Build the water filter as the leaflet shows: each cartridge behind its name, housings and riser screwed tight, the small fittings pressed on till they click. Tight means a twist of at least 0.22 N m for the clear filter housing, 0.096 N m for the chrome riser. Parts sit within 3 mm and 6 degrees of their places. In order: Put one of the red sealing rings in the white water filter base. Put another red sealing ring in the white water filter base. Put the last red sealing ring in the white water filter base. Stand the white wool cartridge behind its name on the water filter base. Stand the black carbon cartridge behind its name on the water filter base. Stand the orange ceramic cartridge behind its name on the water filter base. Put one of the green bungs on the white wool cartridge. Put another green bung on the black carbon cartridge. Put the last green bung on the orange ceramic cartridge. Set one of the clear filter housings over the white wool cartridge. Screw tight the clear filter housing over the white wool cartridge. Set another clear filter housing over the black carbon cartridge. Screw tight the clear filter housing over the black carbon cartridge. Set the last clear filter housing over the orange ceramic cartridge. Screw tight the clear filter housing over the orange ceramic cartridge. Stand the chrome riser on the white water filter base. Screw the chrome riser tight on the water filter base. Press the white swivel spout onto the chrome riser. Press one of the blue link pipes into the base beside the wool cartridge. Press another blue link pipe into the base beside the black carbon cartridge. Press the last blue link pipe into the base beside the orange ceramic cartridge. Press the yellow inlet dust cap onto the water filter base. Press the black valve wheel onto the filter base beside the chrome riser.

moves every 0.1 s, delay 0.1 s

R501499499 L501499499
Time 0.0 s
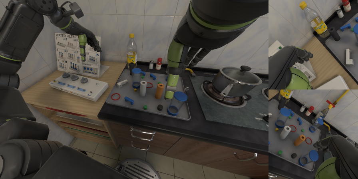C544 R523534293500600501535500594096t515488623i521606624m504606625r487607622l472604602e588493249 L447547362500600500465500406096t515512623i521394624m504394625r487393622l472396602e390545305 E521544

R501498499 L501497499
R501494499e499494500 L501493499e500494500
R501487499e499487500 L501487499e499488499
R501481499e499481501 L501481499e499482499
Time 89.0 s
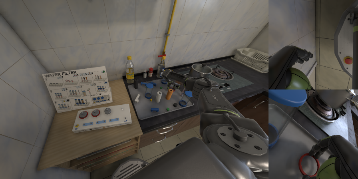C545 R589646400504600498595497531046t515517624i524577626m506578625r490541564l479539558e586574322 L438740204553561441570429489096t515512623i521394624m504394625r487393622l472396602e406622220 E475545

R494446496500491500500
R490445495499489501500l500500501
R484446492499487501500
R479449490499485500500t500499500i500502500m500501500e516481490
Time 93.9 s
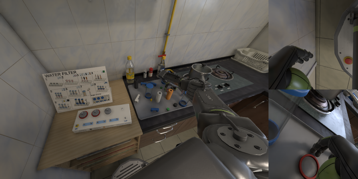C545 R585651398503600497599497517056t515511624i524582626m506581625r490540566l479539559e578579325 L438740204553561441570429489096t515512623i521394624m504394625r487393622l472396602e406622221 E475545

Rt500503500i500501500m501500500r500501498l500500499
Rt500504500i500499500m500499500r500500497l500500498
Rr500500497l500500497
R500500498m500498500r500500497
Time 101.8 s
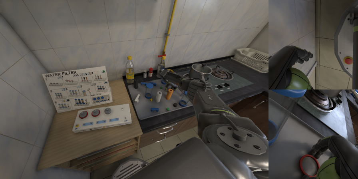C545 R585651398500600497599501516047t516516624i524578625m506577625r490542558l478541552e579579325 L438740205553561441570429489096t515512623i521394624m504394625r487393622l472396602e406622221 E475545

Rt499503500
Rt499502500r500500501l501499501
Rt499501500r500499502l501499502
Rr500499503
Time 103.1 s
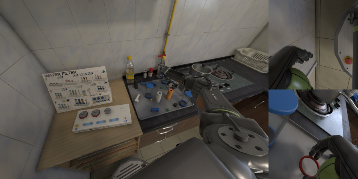C545 R585639398500600497598500521044t515516625i524575625m506575625r491540564l479539558e585573323 L438740204553561441570429489096t515512623i521394624m504394625r487393622l472396602e406621221 E475545

R491446495499489501500
R486447493499487501500
R481448491499485500500t500501500e514479495
R474454488500483500500
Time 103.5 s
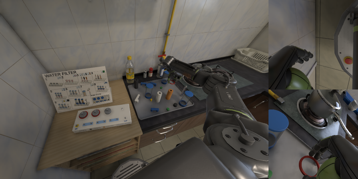C545 R579616395501600497592501540044t515516625i524575625m506575625r491540564l479539558e593564320 L438740204553561441570429489096t515512623i521394624m504394625r487393622l472396602e406621221 E475545

R469460485500482500500
R464468483499481501500
R460476481499481501500
R457484479500481500500
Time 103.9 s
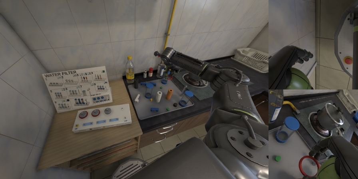C545 R564602389501600497577501564044t515516625i524575625m506575625r491540564l479539558e596560319 L438740204553561441570430489096t515512623i521394624m504394625r487393622l472396602e406621221 E475545

R453491478500482500500
R451497476499482501500e492499506
R450503475499483501500e490501507
R451507475500484500500e486505509
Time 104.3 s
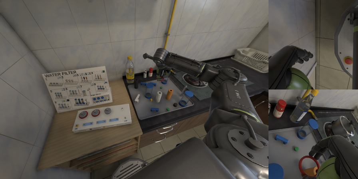C545 R544601379502600498558501582044t515516625i524575625m506575625r491540564l479539558e593561321 L438740205553561441570430489096t515512623i521394624m504394625r487393622l472396602e406622221 E475545

R451511476500485500500e482507511
R452513477500485501500e481506511
R452514476499486501500
R452514476499487500500
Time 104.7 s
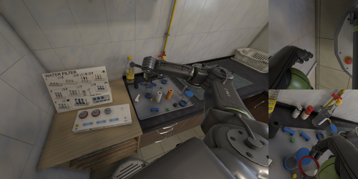C545 R523607370502600498538501592044t515516625i524575625m506575625r491540564l479539558e585564326 L438740204553561441570429489096t515512623i521394624m504394625r487393622l472396602e406621221 E475545

R452515476500487500500t500499500i500503500m500502500
R452515476500487500500t500498500i500505500m500505500r500500502l500500502
R452515476500487500500
R465510482500491501500e475505507
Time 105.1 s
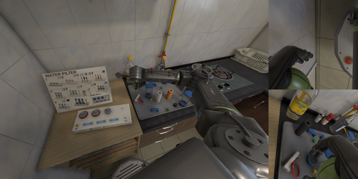C545 R502614360504600498520501598049t515515625i524579625m506579625r491540566l479539559e571569331 L438740204553561441570429489096t515512623i521394624m504394625r487393622l472396602e406621221 E475545

R486503492500496501500t500499500e489499503
R499499498e500500500
hold
hold
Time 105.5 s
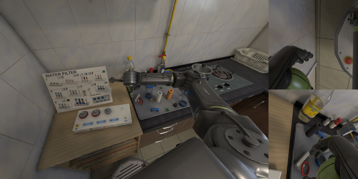C545 R498615358503600498516501599050t515515625i524579625m506579625r491540566l479539560e569570331 L438740204553561441570429489096t515512623i521394624m504394625r487393622l472396602e406622221 E475545

hold
R506503501501501504500t500495500i500505500m500505500
R512509504502501509500t500492500i500508500m500508500
R520515507502501513500
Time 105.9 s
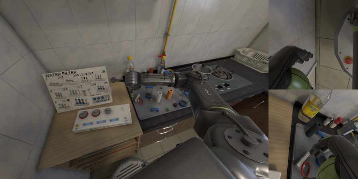C545 R500616359499600499517501599055t515512625i524582625m506582625r491540566l479539560e571570331 L439740204553561441570429489096t515512623i521394624m504394625r487393622l472396602e407622221 E475545

R524520509503502516500i500503500m500503500
R525526509503502517500
R524531509503502517500
R520536507503502514500
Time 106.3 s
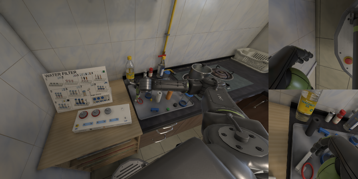C545 R509628364474596504519501598065t515507625i524587625m506587625r491540566l479539560e591574320 L438740204553561441570429489096t515512623i521394624m504394625r487393622l472396602e406622221 E475545

R514538504503502510500
R507533501e505509493
R502524499e500506498
R499513499
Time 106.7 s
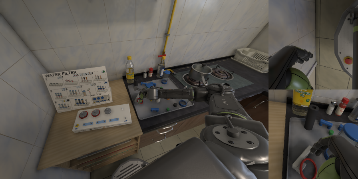C545 R513641366465594507521500598065t515507625i524587625m506587625r491540566l479539560e595577316 L438740205553561441570429489096t515512623i521394624m504394625r487393622l472396602e406622221 E475545

R500504498500500500500
hold
R500498499
hold
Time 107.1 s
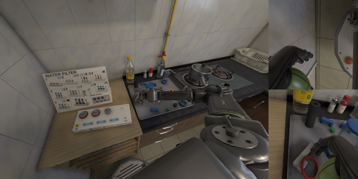C545 R513643365465593507521500598065t515507625i524587625m506587625r491540566l479539560e594579315 L438740205553561441570429489096t515512623i521394624m504394625r487393622l472396602e406622221 E475545

R500500500501500500500
R500501500
R501503500502500500500
R501503501
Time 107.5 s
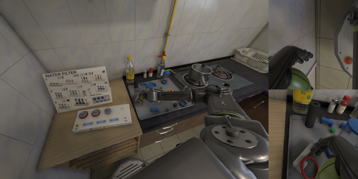C545 R513644366465593509521498598065t515507625i524587625m506587625r491540566l479539560e594579315 L438740205553561441570429489096t515512623i521394624m504394625r487393622l472396602e406622221 E475545

R500503500
R500504499
R500505499
R500504499
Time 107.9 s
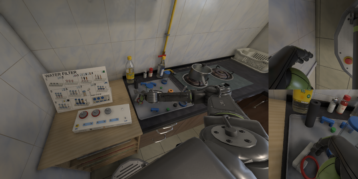C545 R513646366465593509521498598065t515507625i524587625m506587625r491540566l479539560e594580315 L438740205553561441570429489096t515512623i521394624m504394625r487393622l472396602e406622221 E475545

R500503499501500500500
R500504499
R500504499
R500504499
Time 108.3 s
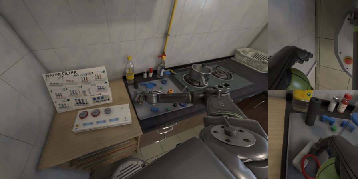C545 R513648366465593510521497598065t515507625i524587625m506587625r491540566l479539560e593582315 L438740205553561441570429489096t515512623i521394624m504394625r487393622l472396602e406622221 E475545

R500504499
R500504499
hold
R500499499
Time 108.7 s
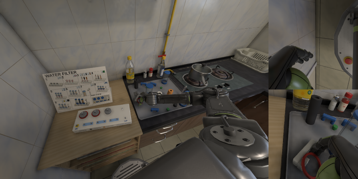C545 R513650367465593510521497598065t515507625i524587625m506586625r491540566l479539560e593582315 L438740205553561441570429489096t515512623i521394624m504394625r487393622l472396602e406622221 E475545

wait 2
R500499499
Rm500501501
hold
Rt500505500i500495500m500495501
R500499499m500495500
Ri500495500m500495500
Rt500504500i500496500m500495500
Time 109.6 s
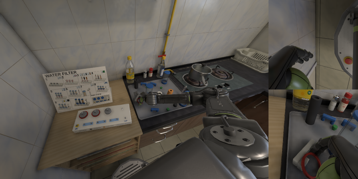C545 R513650366465593510521497598057t515511625i524582625m506583626r491540566l479539560e593582315 L438740205553561441570429489096t515512623i521394624m504394625r487393622l472396602e406622221 E475545

Rt500502500i500498500m500498500
Rt501506499i500497500m500496499r499500498l500500498
R500499499t501506499r500500497
R500495499t500507499i500496499m500496499r500500497l501500497
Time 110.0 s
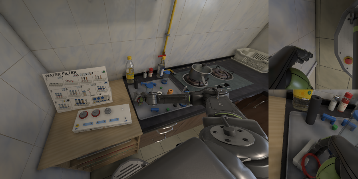C545 R513650366465593510521497598050t515515624i524580625m507580625r490540565l479539559e593582315 L438740205553561441570429489096t515512623i521394624m504394625r487393622l472396602e406622221 E475545

R500490499i500495500m500496500r500500497
R500486500t499503500r500500497l500500498
R500487499t500501500i500498500l500500498
R500492499i500498500m500498500r500501499l500501499
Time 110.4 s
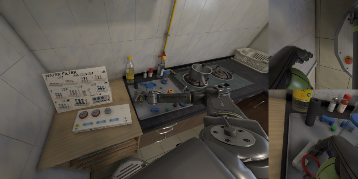C545 R513647366465593510521497598044t515518624i524576625m507577625r490540562l479539556e594581315 L438740205553561441570429489096t515512623i521394624m504394625r487393622l472396602e406622221 E475545

R500496499
Rr500501501l500500501
Rr500500502
R500497499l500499502
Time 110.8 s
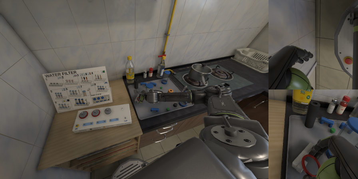C545 R513645366465593510521497598043t515518624i524575625m507576625r490541561l479540555e594580315 L438740205553561441570429489096t515512623i521394624m504394625r487393622l472396602e406622221 E475545

R499489499500499499500r499500502
R498479499500498498500
R494469497500495496500t500500501r500500501l500500501
R488463494500492494500
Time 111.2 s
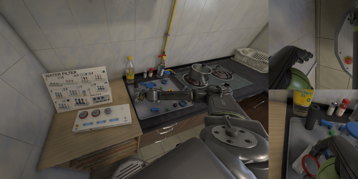C545 R513639366467594509518497598043t515517624i524575625m507575625r490541563l478539557e595577316 L438740205553561441570429489096t515512623i521394624m504394625r487393622l472396602e406622221 E475545

R476464489501489492500t500501500r500500501
R466469484502488490500e474494520
R458478479502487489500
R454487477502487489500
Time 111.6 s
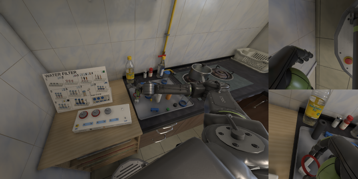C545 R502625361478597507502494600043t515517624i524575625m507575625r490540564l478539558e585575323 L438740205553561441570429489096t515512623i521394624m504394625r487393622l472396602e406622221 E475545

R451493475503488490500
R452497475504489491500e448505517
R452499475504489492500e447502514
R452499476504490492500
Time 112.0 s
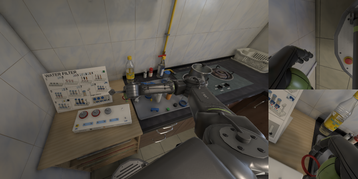C545 R482624351491599508483491598043t515517624i524575625m507575625r490540564l478539558e563577331 L438740204553561441570429489096t515512623i521394624m504394625r487393622l472396602e406622221 E475545

R453500476503491493500
R454502475504491494500
R458507477504491494500e451503497
R465512480504491493500e457502495
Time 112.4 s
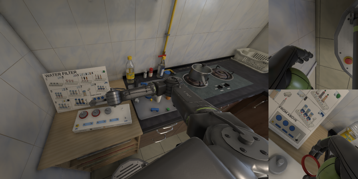C545 R464624343499599511471489595043t515517624i524575625m507575625r490540564l478539558e546579332 L439740204553561441570429489096t515512623i521394624m504394625r487393622l472396602e407622221 E475545

R477514487504492495500e472503495
R489514493503494497500
R497508497502497499500
R500503499
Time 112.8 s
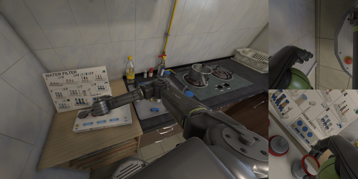C545 R453630337506598517459487590043t515517624i524575625m507575625r490540564l478539558e533580330 L439740205553561441570429489096t515512623i521394624m504394625r487393622l472396602e407622221 E475545

R501500500500500500500
hold
hold
R501503500
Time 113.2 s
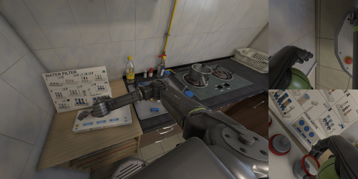C545 R453631337507598517458487590043t515517624i524575625m507575625r490540564l478539558e532581330 L439740205553561441570429489096t515512623i521394624m504394625r487393622l472396602e407622221 E475545

R501507501
R501510501
R501510501
R501508500
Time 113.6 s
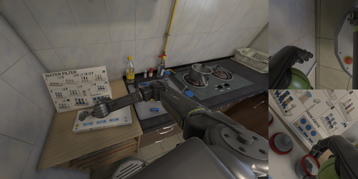C545 R453635338507598517458487590043t515517624i524575625m507575625r490540564l478539558e532583329 L439740204553561441570429489096t515512623i521394624m504394625r487393622l472396602e407622221 E475545

R501506499
hold
hold
hold
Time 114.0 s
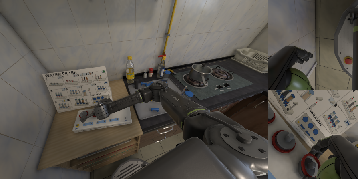C545 R453637338507598517458487590045t515516624i524575625m507576625r490540564l478539558e532584329 L439740205553561441570429489096t515512623i521394624m504394625r487393622l472396602e407622221 E475545

hold
R502499500
R503500500
R503500500
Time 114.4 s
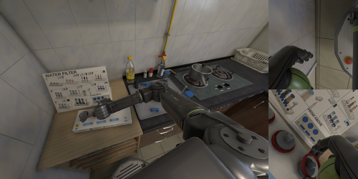C545 R453637338507598517458487590047t515514624i524576626m507577625r490540564l478539558e533584329 L439740205553561441570429489096t515512623i521394624m504394625r487393622l472396602e407622221 E475545

hold
hold
hold
Rt500502500i500499500m500499500
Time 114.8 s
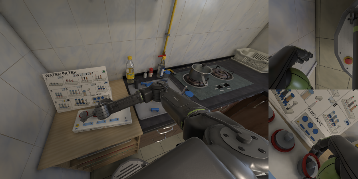C545 R453638338507598517458487590050t514513624i524577626m506578626r490540564l478539558e533584329 L439740205553561441570429489096t515512623i521394624m504394625r487393622l472396602e407622221 E475545

R500501499t500501500i500499500m500499500
R500502499t500499500i500502500m500501500
R500503499t500497500i500504500m500504500
Rt500494500i499509500m500507500
